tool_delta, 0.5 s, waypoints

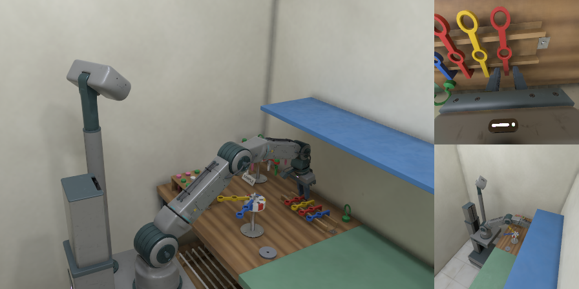R 394 888 1520, 21 97 12, -52 0 86, 26. Base. Camera 934, 1 40 92, 100 -3 0

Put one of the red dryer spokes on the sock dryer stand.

R501499505500500500500 B500500500
